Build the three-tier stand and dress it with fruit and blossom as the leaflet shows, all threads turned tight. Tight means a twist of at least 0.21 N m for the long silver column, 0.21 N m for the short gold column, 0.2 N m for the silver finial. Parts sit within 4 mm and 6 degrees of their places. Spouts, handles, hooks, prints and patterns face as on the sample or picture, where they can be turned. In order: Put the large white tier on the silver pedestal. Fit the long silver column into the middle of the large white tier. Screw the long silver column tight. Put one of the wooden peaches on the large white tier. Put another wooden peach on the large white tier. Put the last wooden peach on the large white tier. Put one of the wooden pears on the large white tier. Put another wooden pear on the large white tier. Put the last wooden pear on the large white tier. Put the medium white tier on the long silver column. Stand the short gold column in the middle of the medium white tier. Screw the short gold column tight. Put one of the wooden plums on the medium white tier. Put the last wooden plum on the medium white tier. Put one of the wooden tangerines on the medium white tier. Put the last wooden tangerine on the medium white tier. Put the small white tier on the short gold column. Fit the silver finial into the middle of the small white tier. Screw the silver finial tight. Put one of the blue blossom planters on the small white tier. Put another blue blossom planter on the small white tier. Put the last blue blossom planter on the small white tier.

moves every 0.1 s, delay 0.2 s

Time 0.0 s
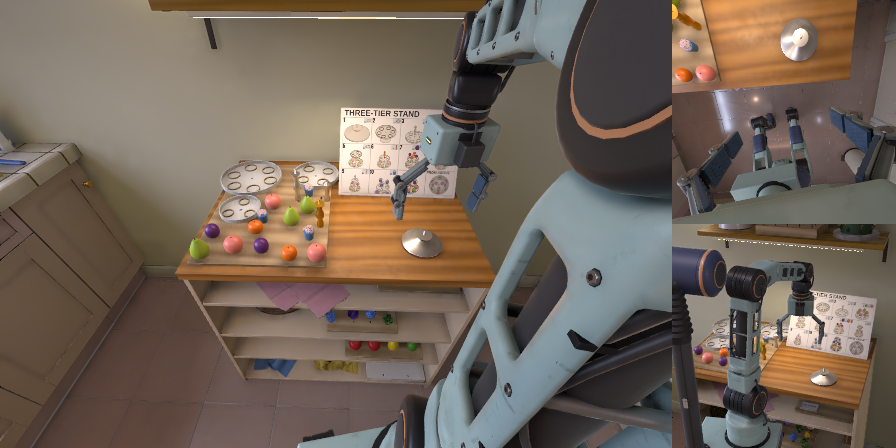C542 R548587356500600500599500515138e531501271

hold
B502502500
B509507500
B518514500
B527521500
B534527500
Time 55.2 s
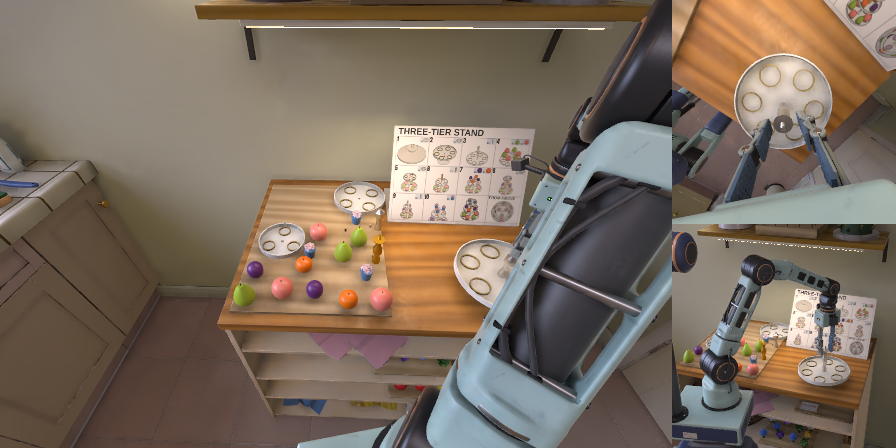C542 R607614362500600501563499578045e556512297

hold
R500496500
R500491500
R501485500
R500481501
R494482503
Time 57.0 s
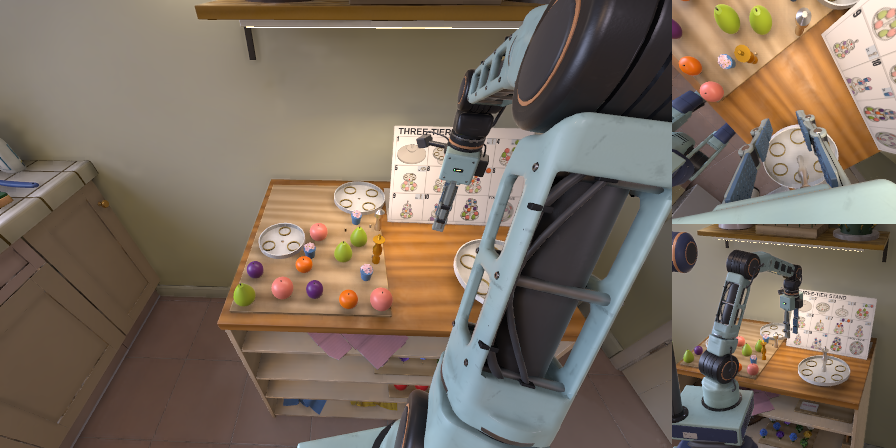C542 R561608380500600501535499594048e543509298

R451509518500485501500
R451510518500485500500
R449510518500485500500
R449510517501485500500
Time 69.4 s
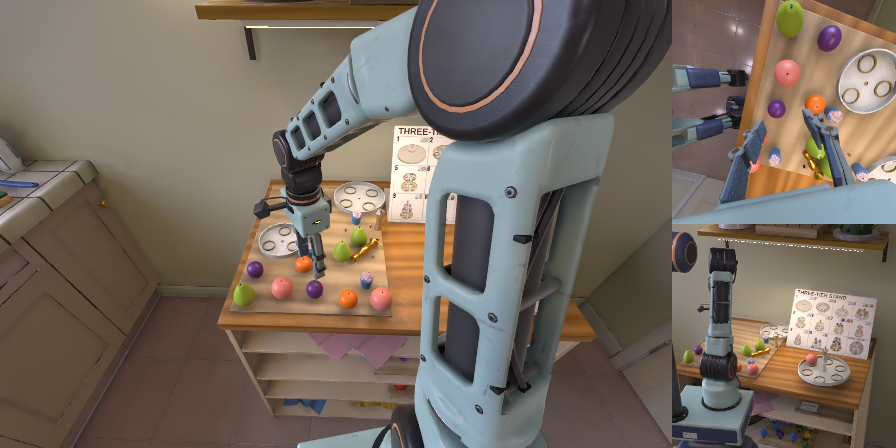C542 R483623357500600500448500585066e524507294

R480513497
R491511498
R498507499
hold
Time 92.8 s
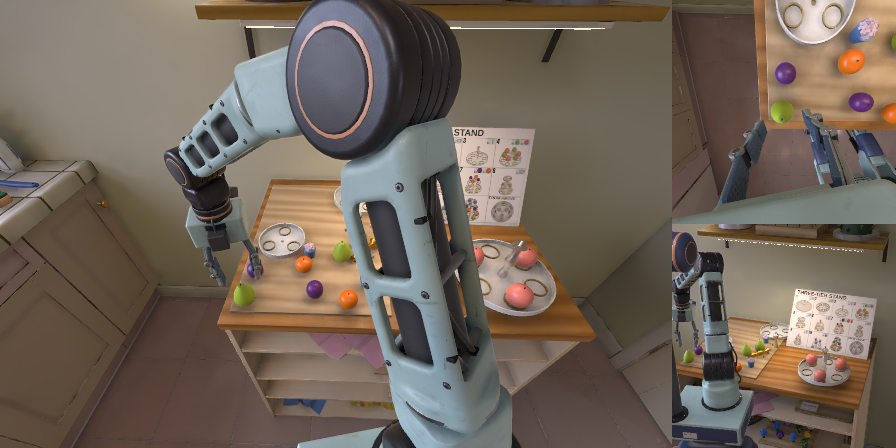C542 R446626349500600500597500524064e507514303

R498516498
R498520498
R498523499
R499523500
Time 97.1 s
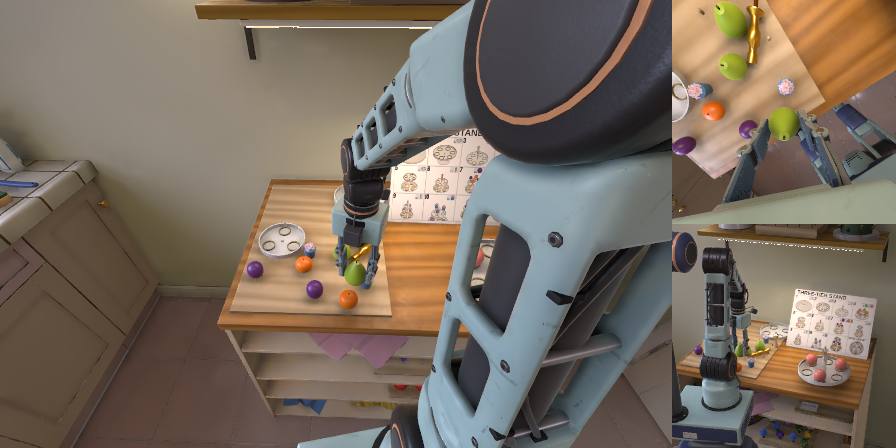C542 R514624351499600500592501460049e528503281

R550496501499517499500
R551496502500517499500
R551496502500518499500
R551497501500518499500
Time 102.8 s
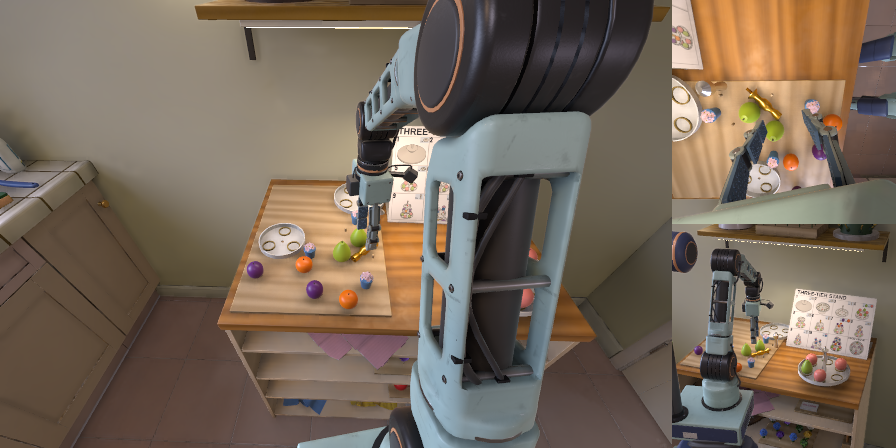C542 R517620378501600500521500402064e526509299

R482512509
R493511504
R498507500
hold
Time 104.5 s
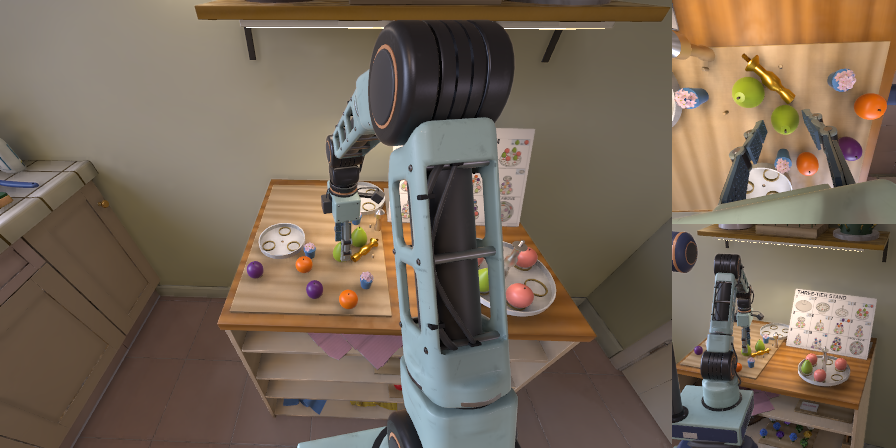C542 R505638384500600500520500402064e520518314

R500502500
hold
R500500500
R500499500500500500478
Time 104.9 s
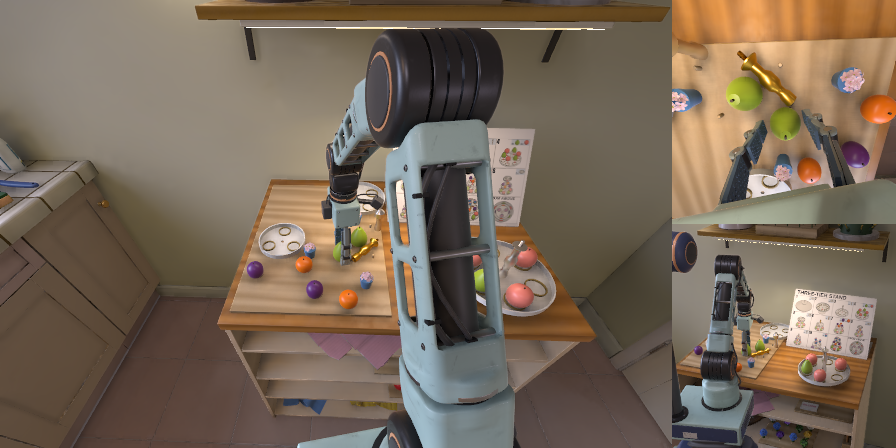C542 R505643384500600500520500402064e520519316

hold
hold
hold
hold
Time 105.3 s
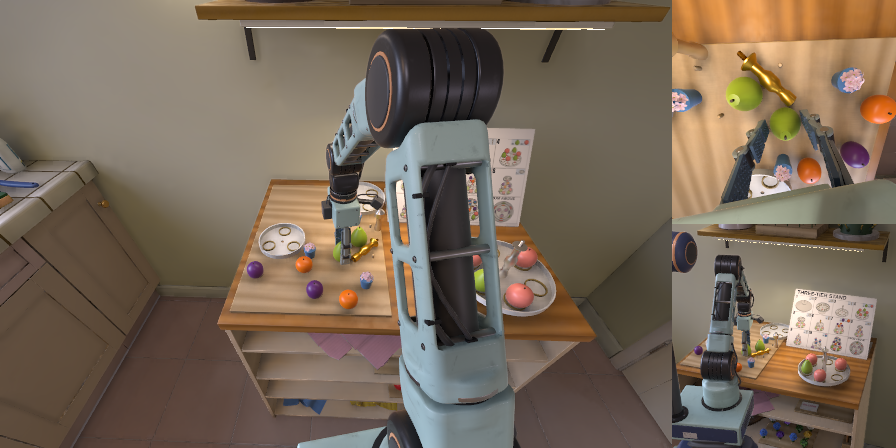C542 R505643384500600500520500402052e520519316

hold
hold
R500500500500500500490
hold
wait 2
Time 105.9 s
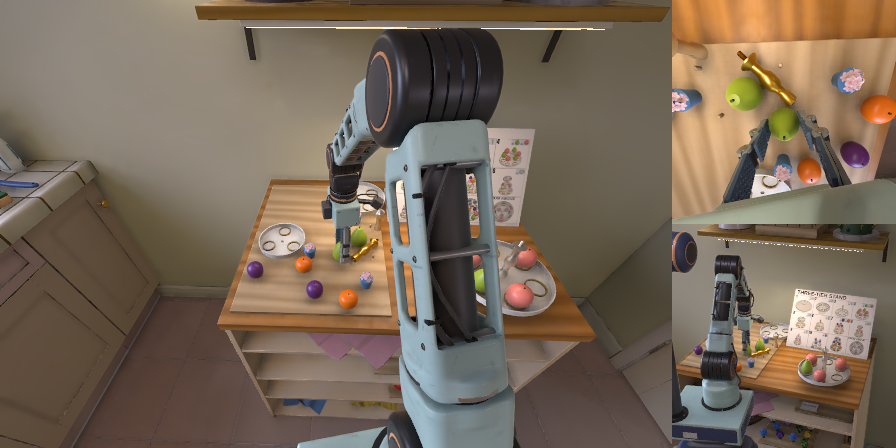C542 R505643384500600500520500402049e520519316

hold
R500496500
R500492500
R500485500
R501480500
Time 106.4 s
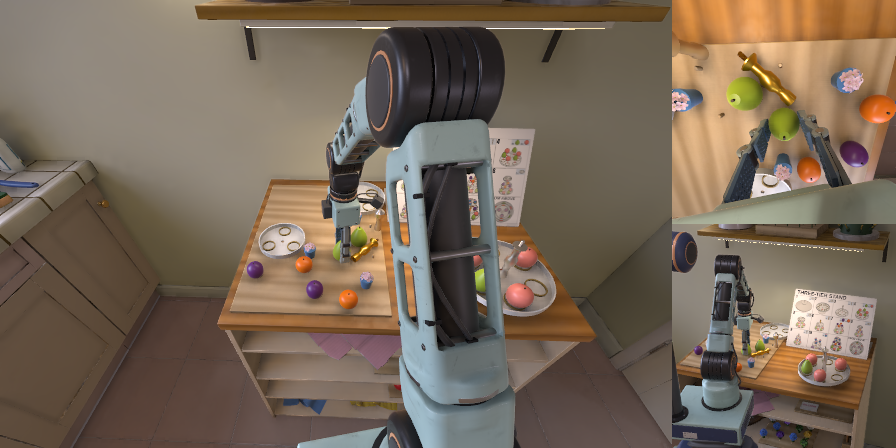C542 R505642384500600500520500402049e520519316

R507479498
R515480495
R527480490500501500500
R537480486500502500500
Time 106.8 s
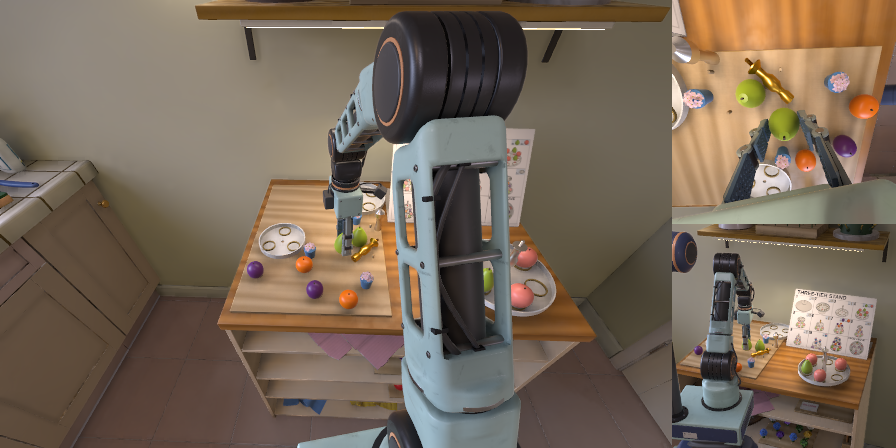C542 R507633383500600500520500402049e521516312

R544480484500504500500
R546481483499505500500
R547482483499507500500
R547482483499509500500
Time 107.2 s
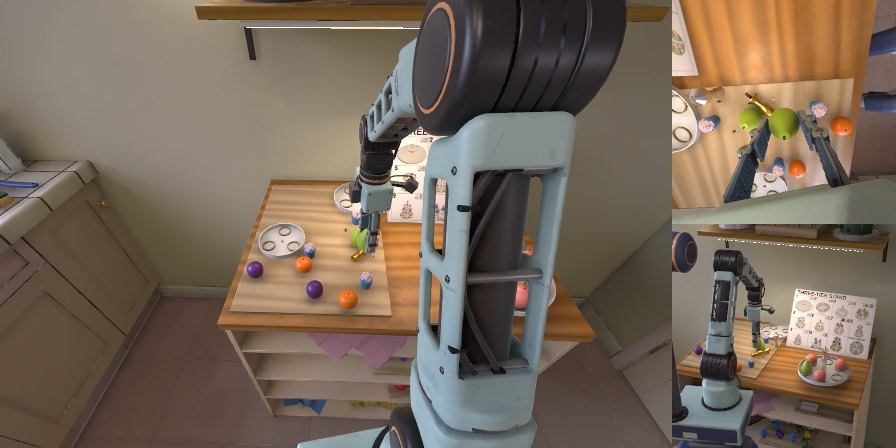C542 R523625377499600501516501401049e527511303

R546482484499509499500
R546483484499509499500
R547484484500509500500
R548483483500510500500
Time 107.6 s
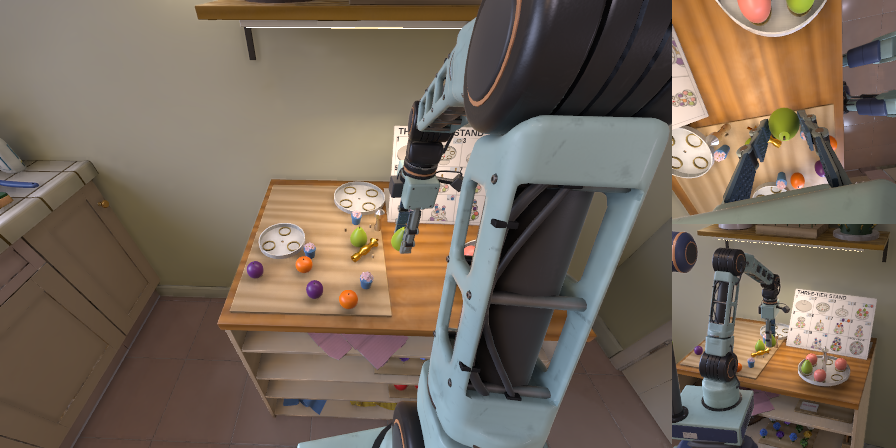C542 R541618371499600500505500400049e532507294

R547484483500510499500
R548484484499509499500
R549485484499509500500
R549486484500510500500
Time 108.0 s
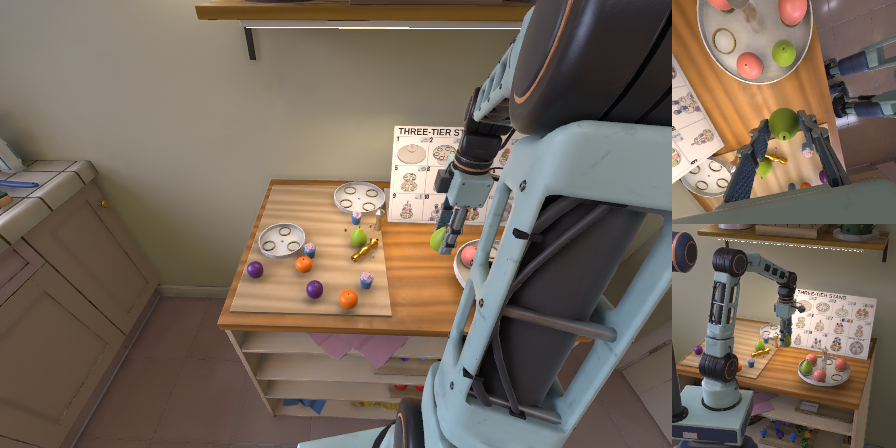C542 R564610363499600501489501401049e535505288

R548488485500510499500
R548489485500509499500
R550492485499509500500
R551496486500509500500
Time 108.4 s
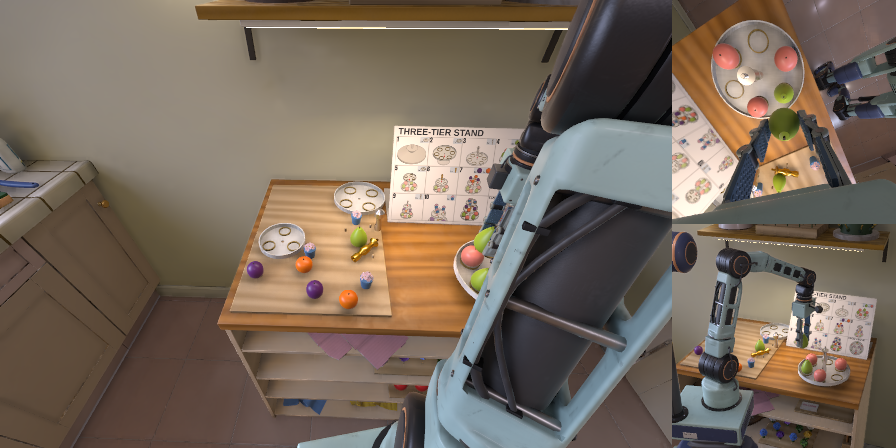C542 R585604356499600501474500403049e539505287

R550503490500509499500
R550511493500509499500
R543525498500507499500e526514521
R536535502500505499500
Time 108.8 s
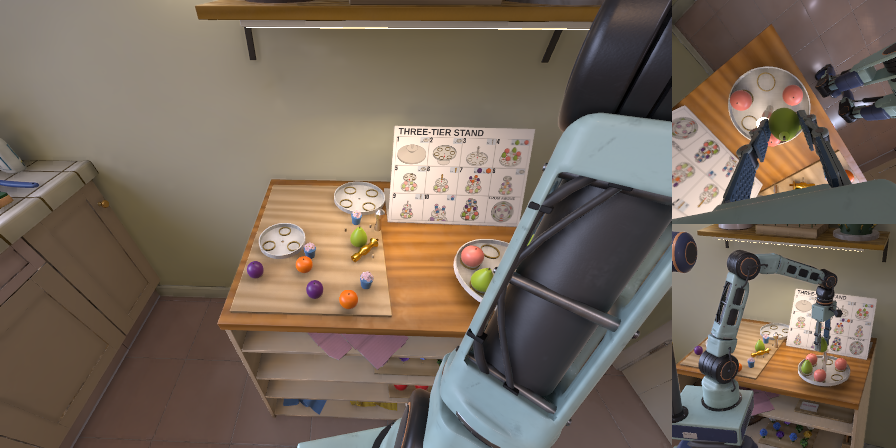C542 R607604351499600500462500408049e546507291

R525538504
R515536504
R506526503
R502517501
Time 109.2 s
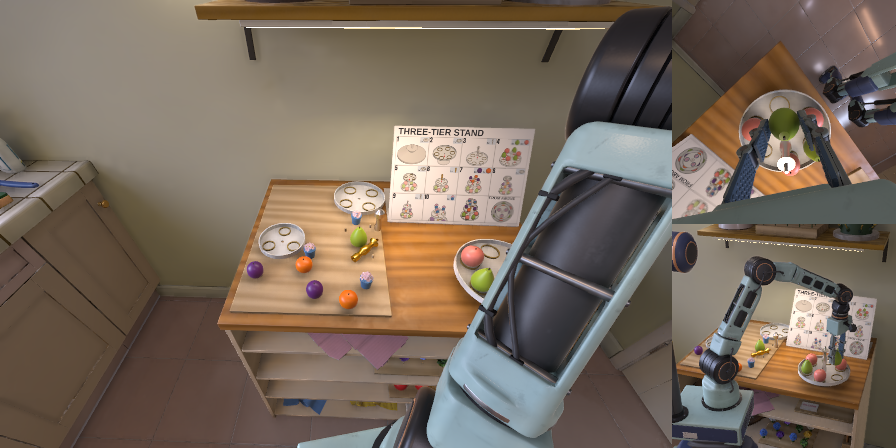C542 R621618351499600500456499410049e557514301

hold
R500502500
hold
R499500500
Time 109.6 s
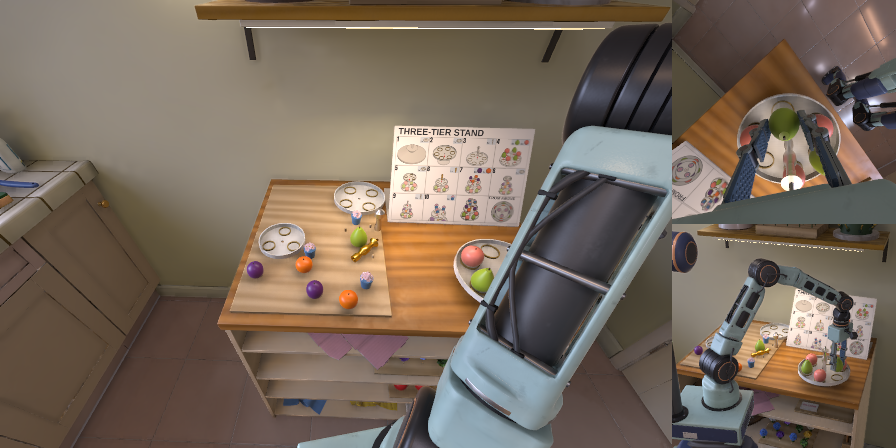C542 R622624352500600500456500410049e559517304

hold
hold
R501503501
R501507501
R501513502
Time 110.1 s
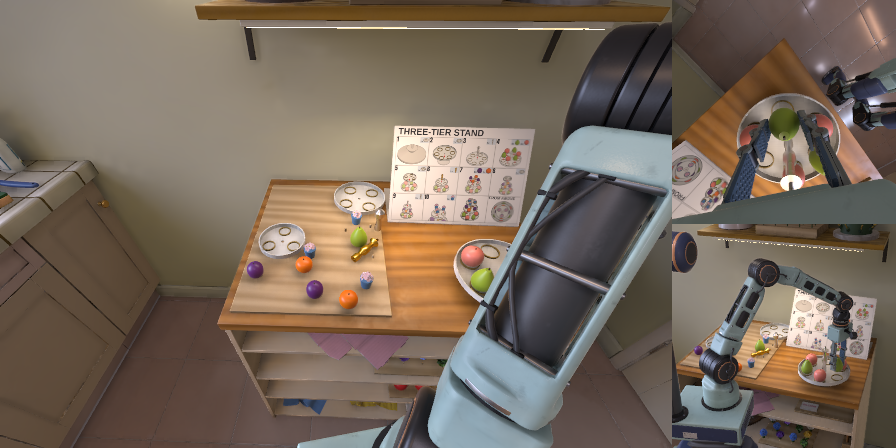C542 R622624352500600500456500410049e559517304

R501517502
R501518501
R501515500
R500510500
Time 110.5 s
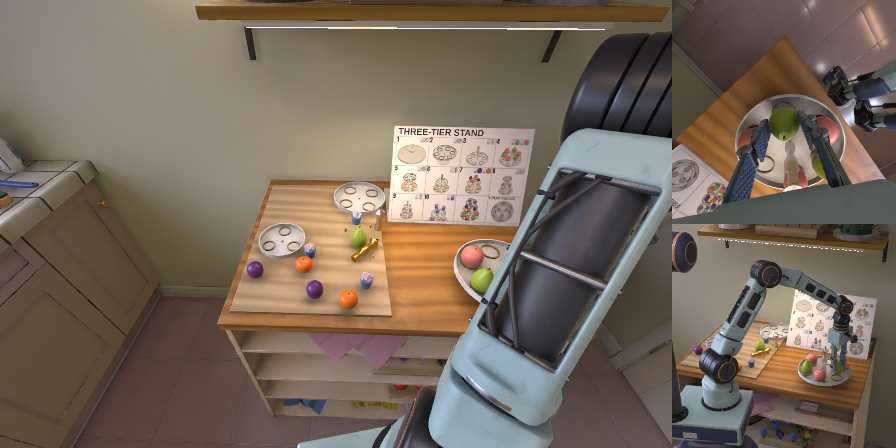C542 R623629352500600500456500410049e561518306

R500505500
hold
hold
hold
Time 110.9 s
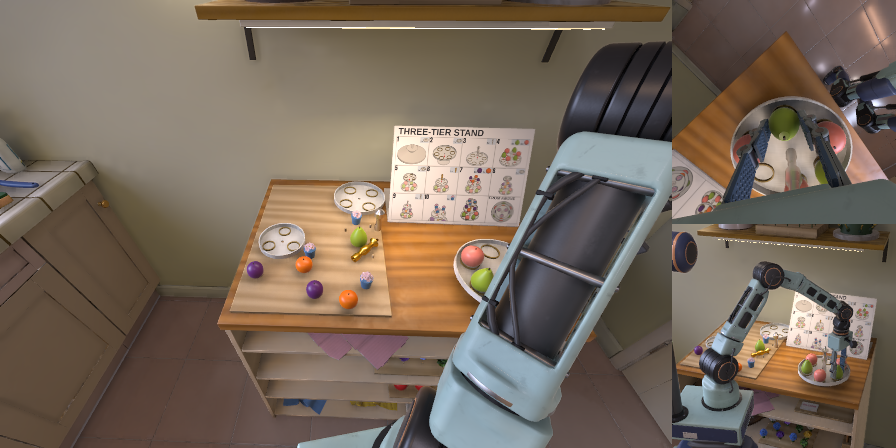C542 R623634352500600500456500410049e562520307

R500501500
R500502500
R500500500
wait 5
R500500500500500500511
hold
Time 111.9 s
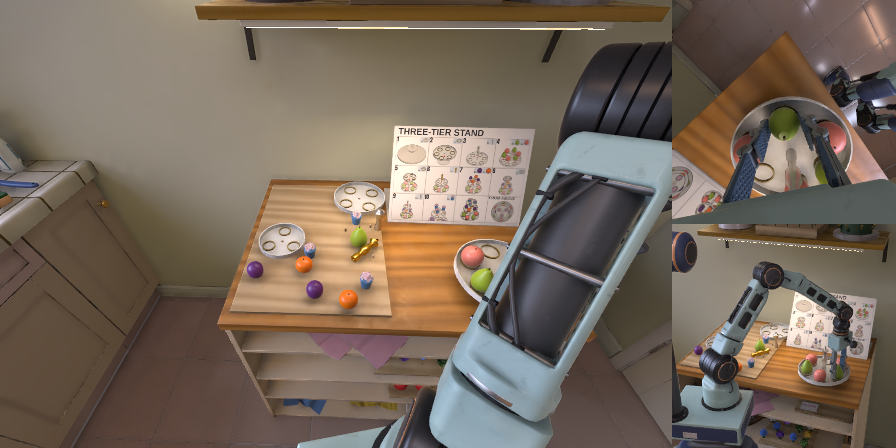C542 R623634352500600500456500410049e562520307

hold
hold
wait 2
R500496500
R500491500
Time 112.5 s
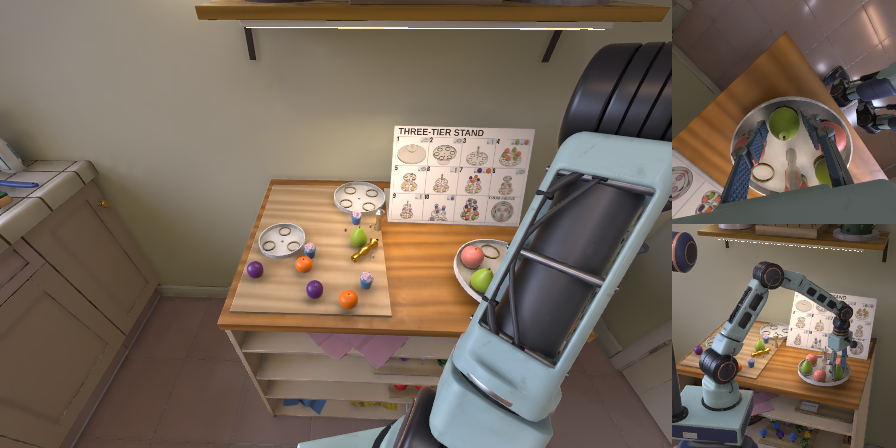C542 R623634352500600500456500410060e562520307

R500485500
R500480501
R496471503
R491464506
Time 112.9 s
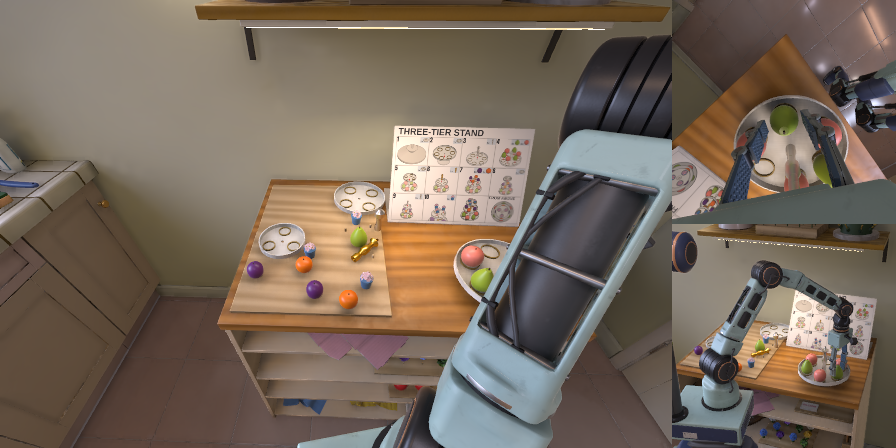C542 R623630352500600500456500410060e561519306

R481459512500501500500
R472460518500502500500
R463467522500503500500
R458475523500504500500
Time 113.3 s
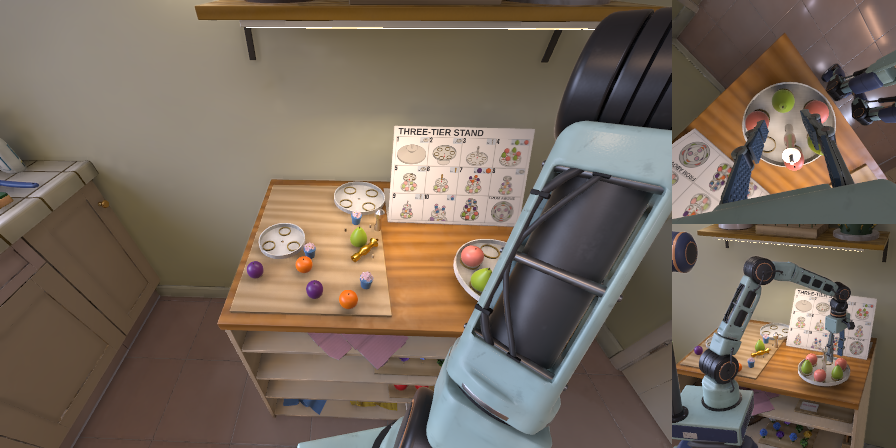C542 R617614356500600501455501411060e555515302

R453484523499505501500
R450491523499506501504
R448498523500506500500
R448502523501505500500
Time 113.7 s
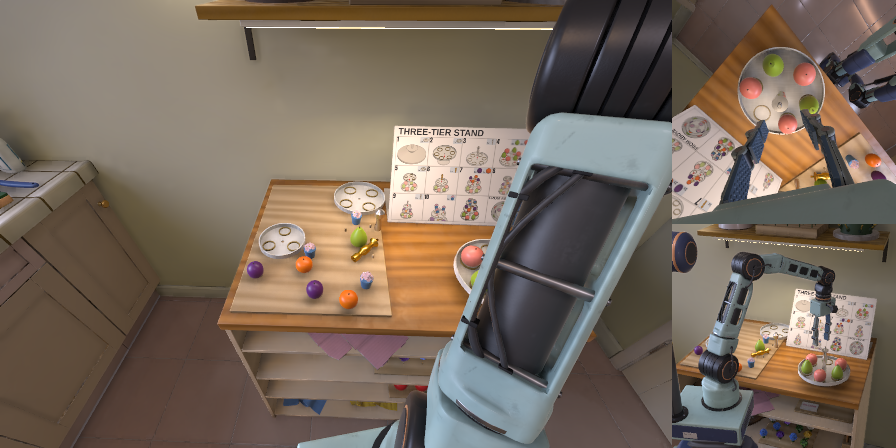C542 R598604366500600500449500414060e546511300

R448505521500505500500
R448507521500506501500
R449509520500506501500
R448511520500506501500
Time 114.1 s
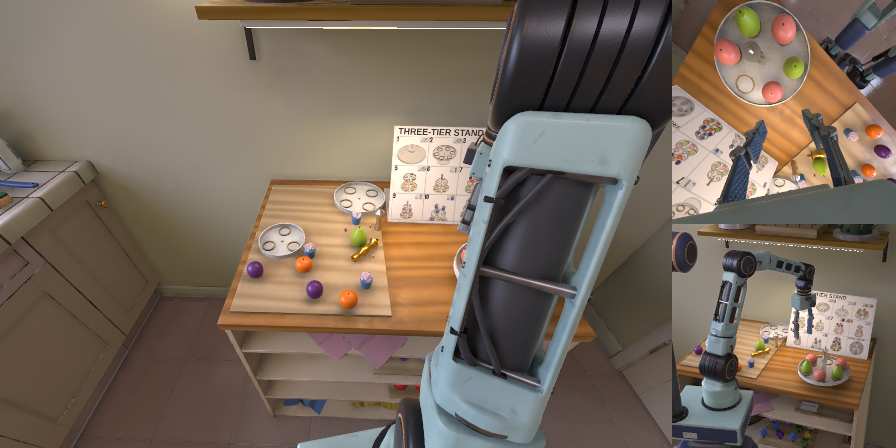C542 R576605375501600500442500418064e538510300

R449512520500505500500
R449513520500505500500
R449513520501505500500
R450514520501505500500
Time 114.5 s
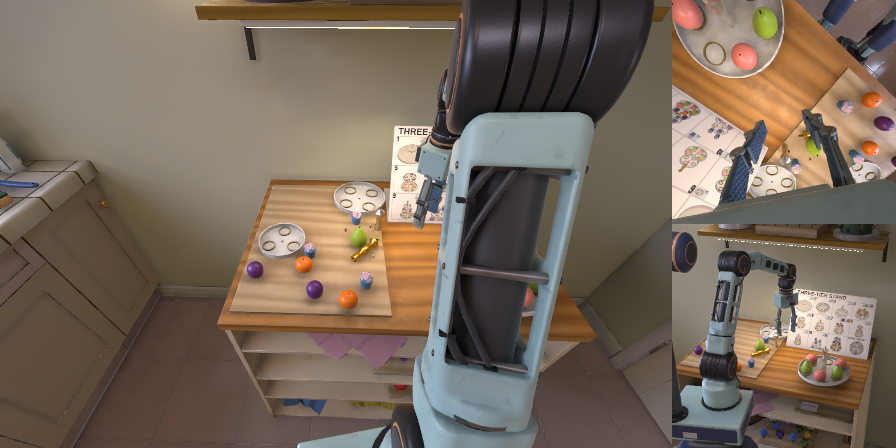C542 R553610384500600500435500424064e532511304

R450515519500504501500
R452516518500503501500
R457518517501502500500
R463520514501501500500e489511515
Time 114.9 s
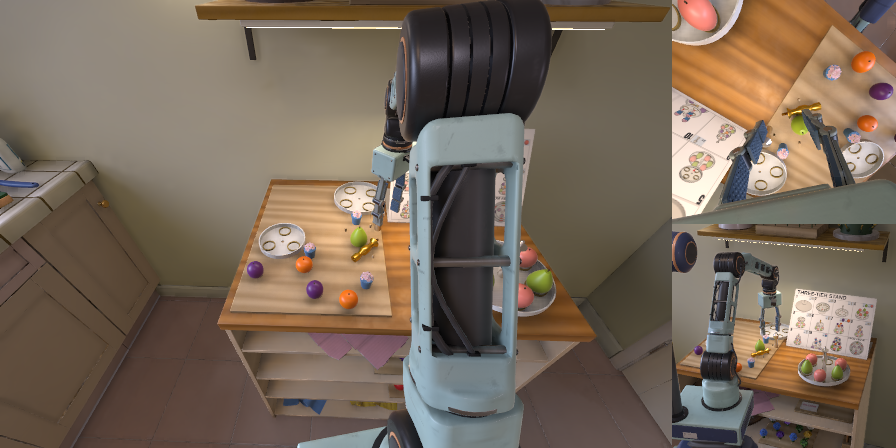C542 R531616393500600500430500428064e524515310

R478519509
R492514504
R498508500
hold
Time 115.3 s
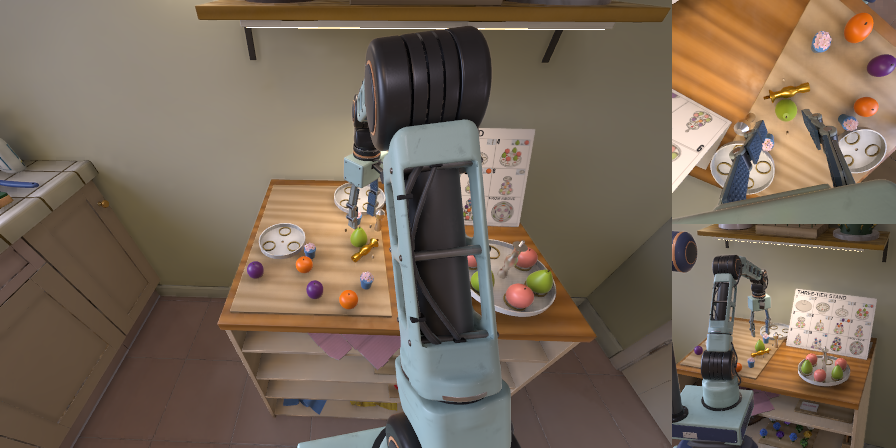C542 R518624398500600500429500429064e519520316

R501500500
hold
hold
hold
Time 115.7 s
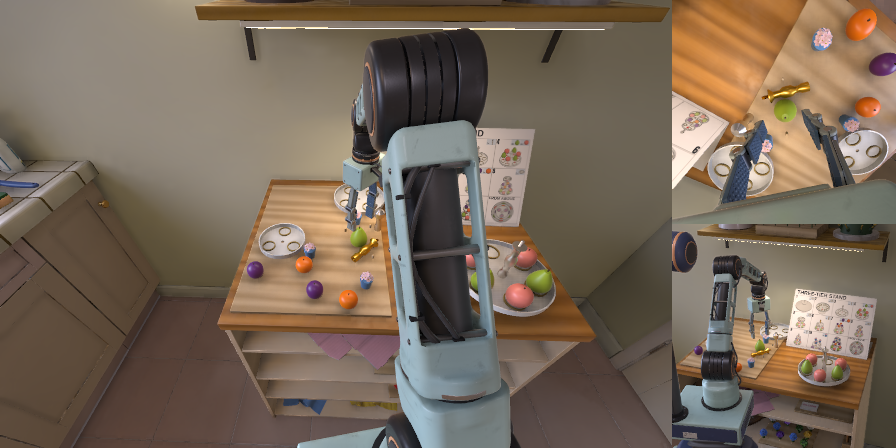C542 R518625398500600500429500429064e519520317

R500504500
R500509500
R500516500
R499521500
R499524500
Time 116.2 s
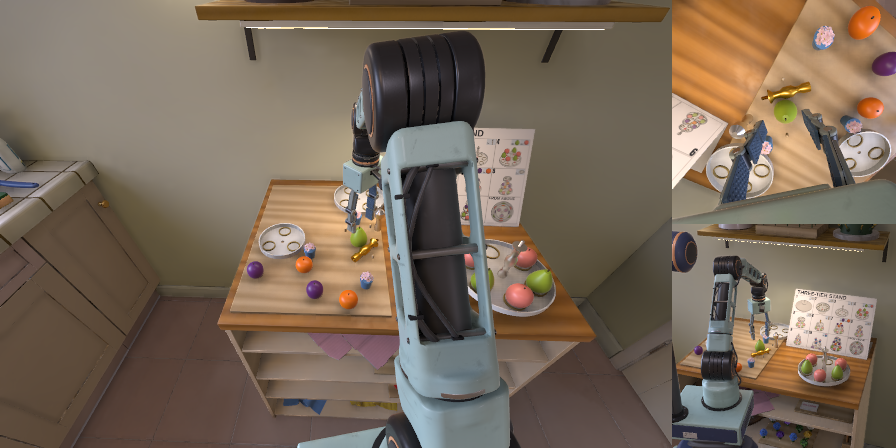C542 R518628398500600501429500429064e519521318

R499524500
R500522500
R500519500
R500512500
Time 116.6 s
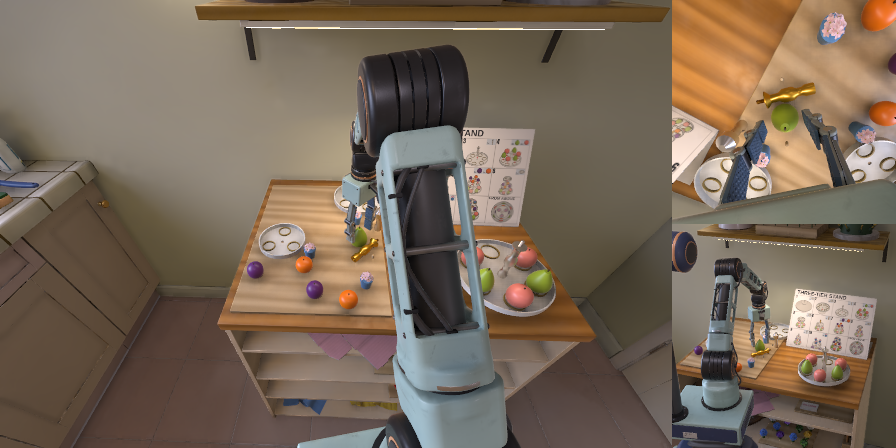C542 R518637398500600500429500429064e518524321

R500506500
hold
hold
hold
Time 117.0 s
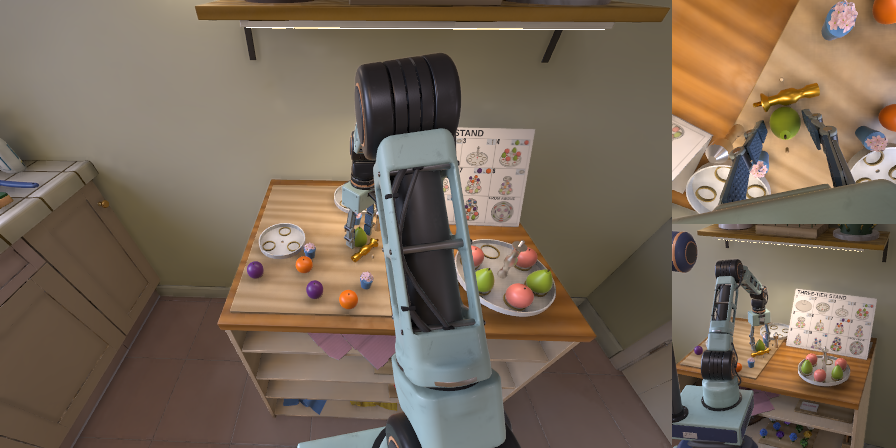C542 R518643398500600500429500429064e518526324

R500500500500500501478
hold
hold
hold
hold
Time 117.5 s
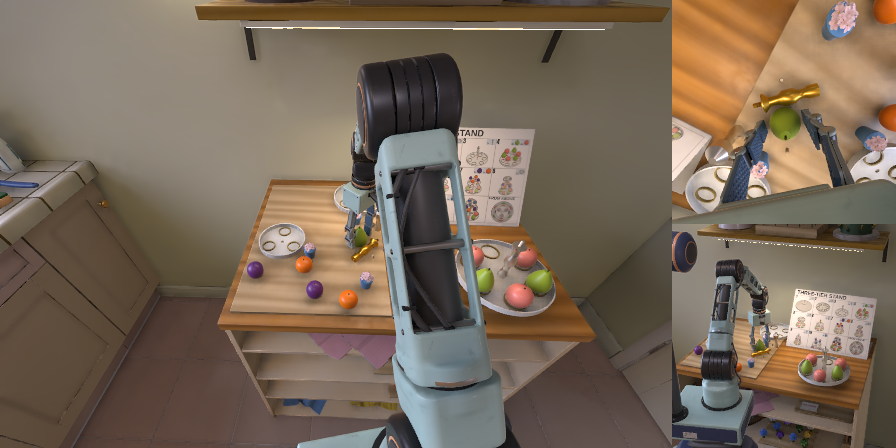C542 R518643398499600500429500429058e518526324

hold
R500500500500500500493
hold
R500500500500500500504
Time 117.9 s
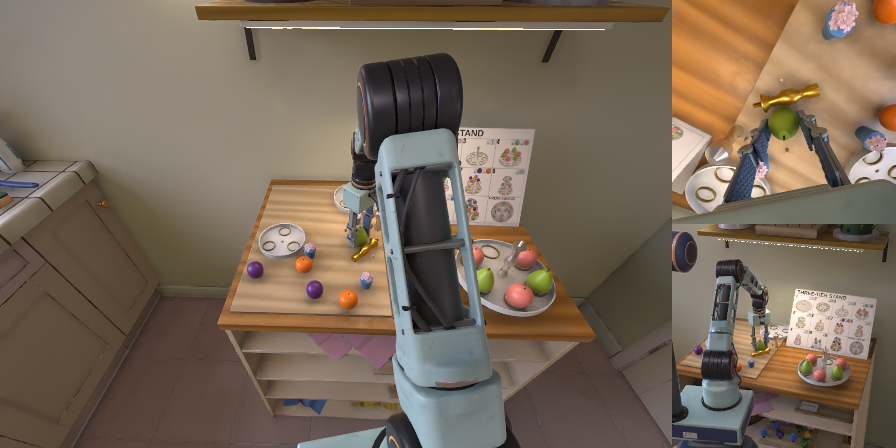C542 R518643398499600500429500429047e518526324

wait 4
R500496500
R500491500
R500484500
R501480500
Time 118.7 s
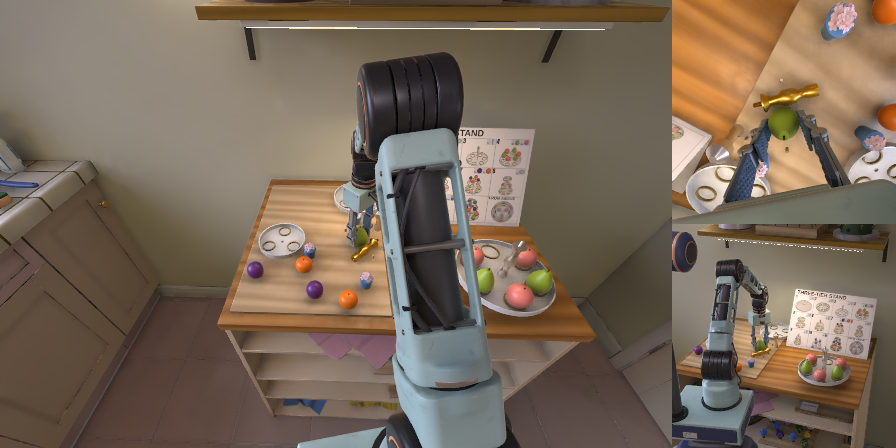C542 R518642398499600500429500429047e518526323

R507480499
R515482498
R529484495499502500500
R540487492499504500500
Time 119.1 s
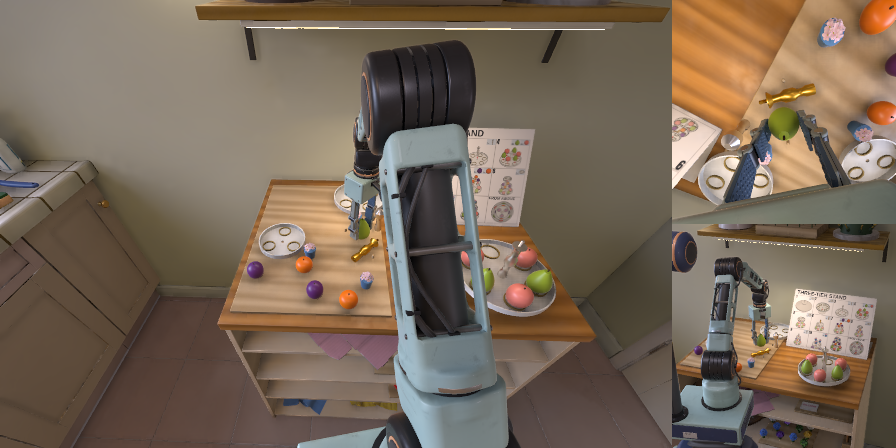C542 R520634398499600501429500429047e519523320

R548489491500508500500
R550490491500512500500
R552490491500514499500
R552491490500515499500
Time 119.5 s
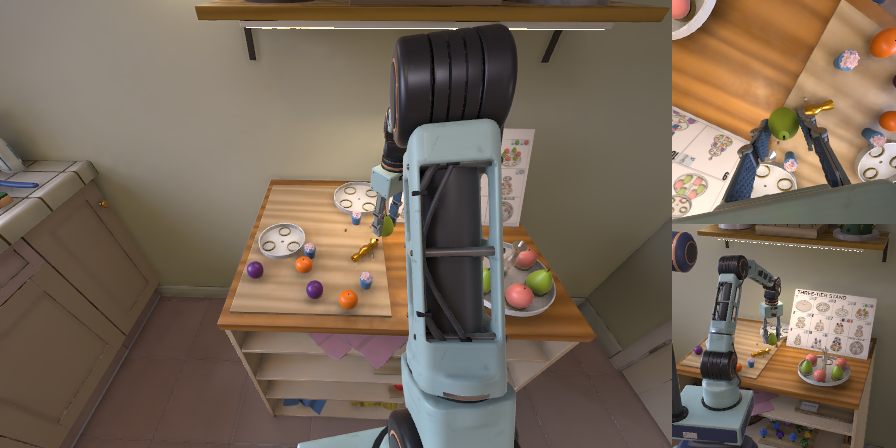C542 R538628394499600500423500436047e525520317

R551491490500515500500
R552491490500515500500
R552492491500515500500
R552493491500515499500e520503501
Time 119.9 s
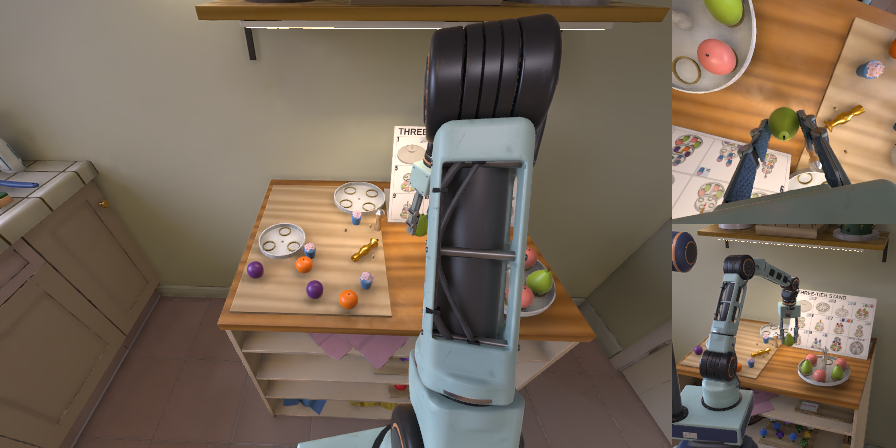C542 R560624390499600501411499454047e531518315

R553494490500515499500
R552494490500514500500
R552495490500512500500
R550497491500510499500
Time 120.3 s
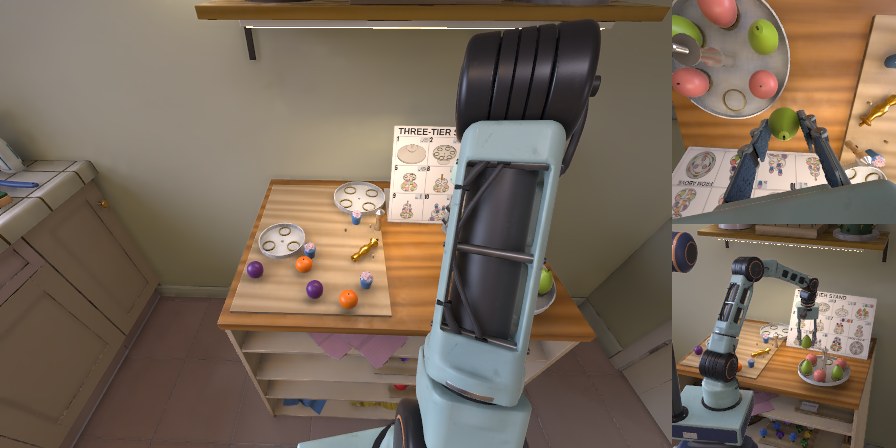C542 R583621386500600501403500476047e540519315

R543501492500506499500
R532506495500503500500
R519510497
R509511498
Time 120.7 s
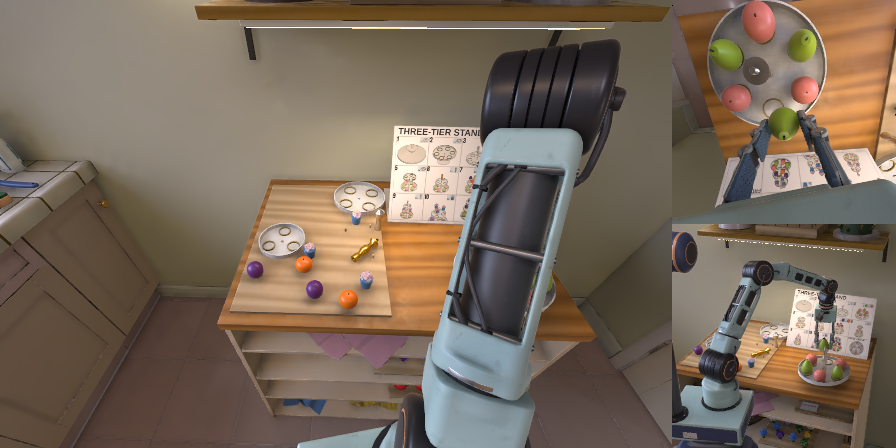C542 R603621382499600501401499488047e548522318

hold
R500501500
hold
R500500500
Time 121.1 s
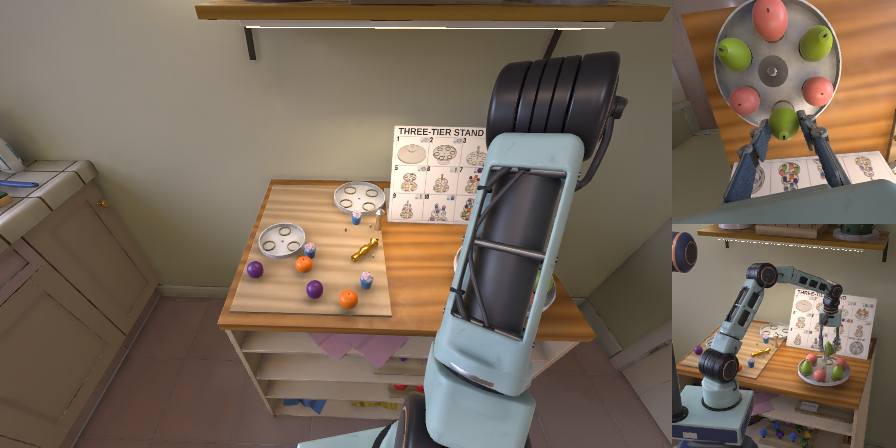C542 R606624381499600501401499488047e552525320

R500501500
R500504500
R501507501
R501513501
R501518501
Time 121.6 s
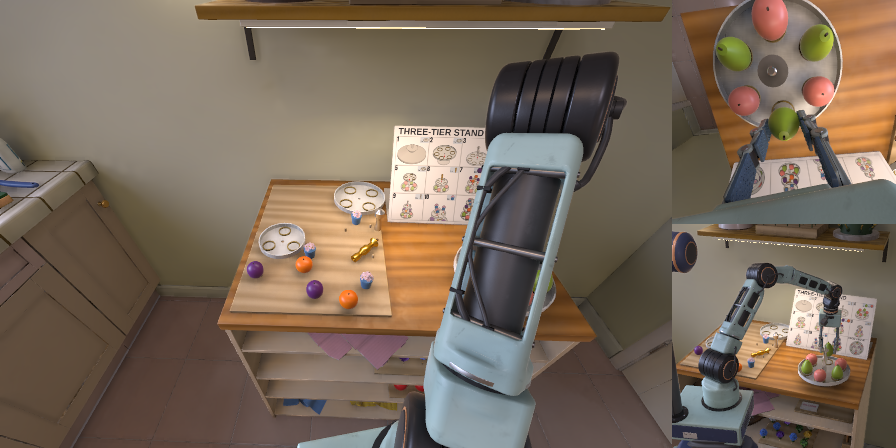C542 R606625382499600501401499488047e552525320

R501519500
R500517500
R500510500
R500506500
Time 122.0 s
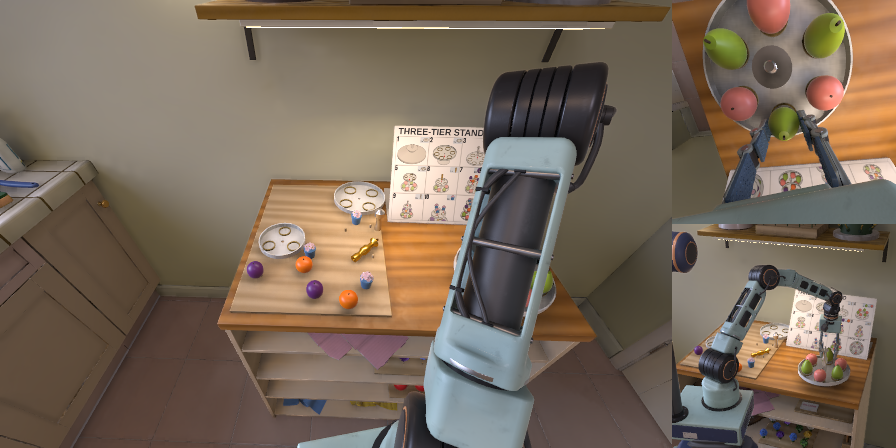C542 R607633382499600500401499488047e553527322

hold
hold
R500501500500500500513
hold
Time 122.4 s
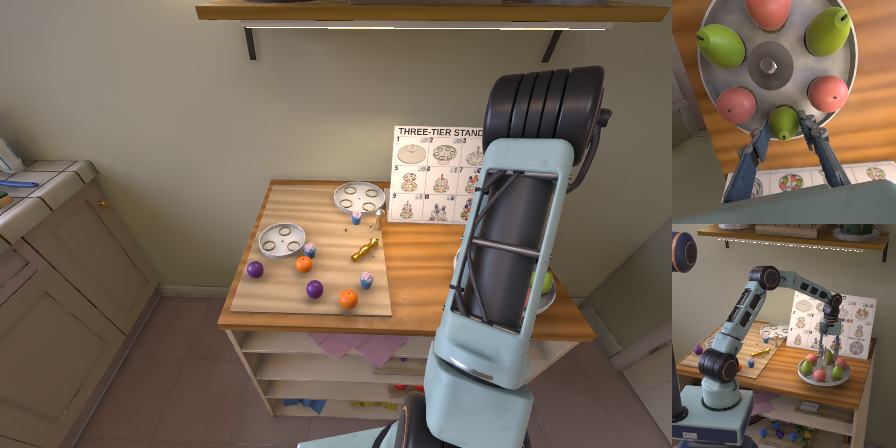C542 R607635382499600501401500488047e553528323

hold
hold
hold
hold
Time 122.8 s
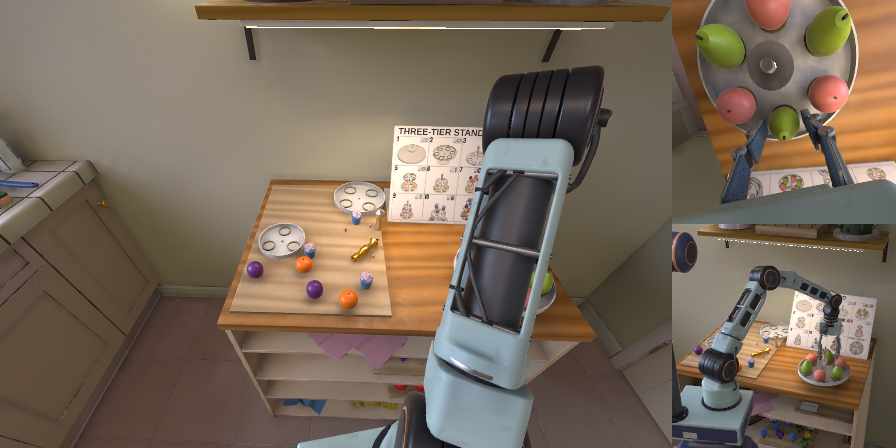C542 R607635382499600501401500488060e553528323

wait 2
R500496500
R500492500
R500485500
R499480500
R496473503
R490468508
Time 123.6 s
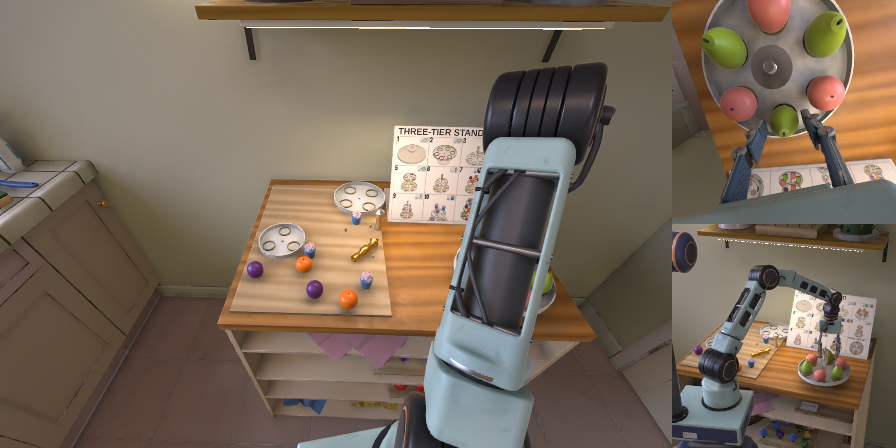C542 R607631382499600501401500488060e552527322

R479470515500497500500
R467474522500494500500
R459482526500490500500
R456491526500487500500
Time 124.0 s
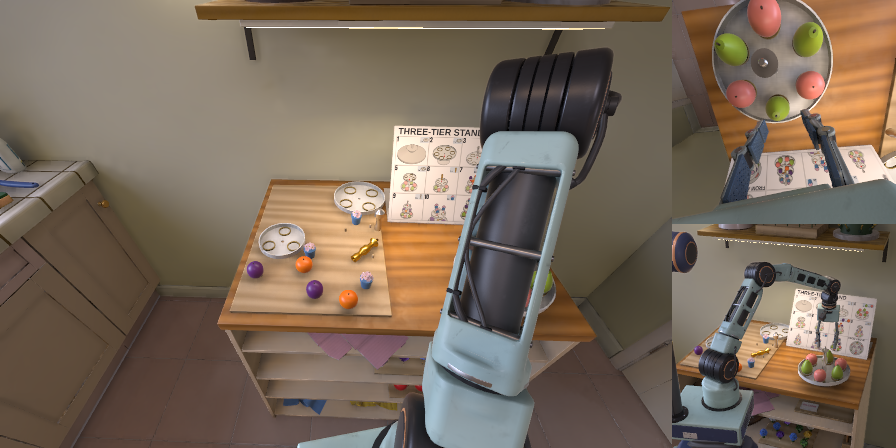C542 R602619385500600501401500487060e549524320

R453497527500484500500
R452501526500483500500
R452504525500483500500
R453506524500483500466
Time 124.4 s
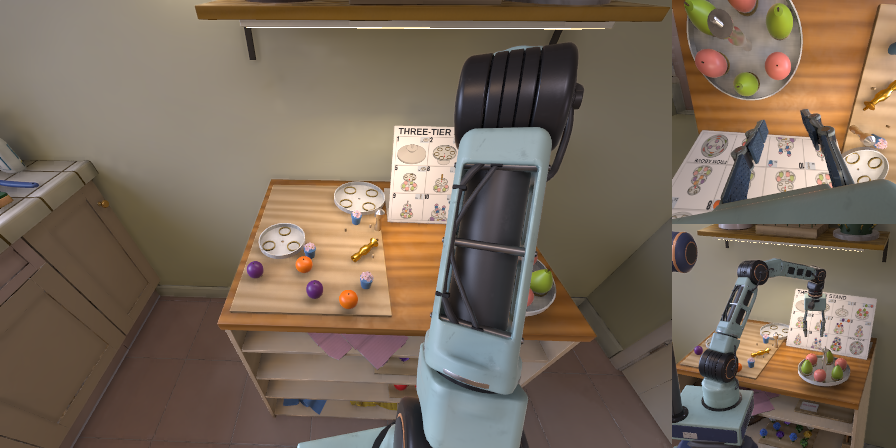C542 R583614396500600501405500469060e542524321

R452506524500483500500
R452506524500483500500
R453506523500483500500
R452507524500482501500
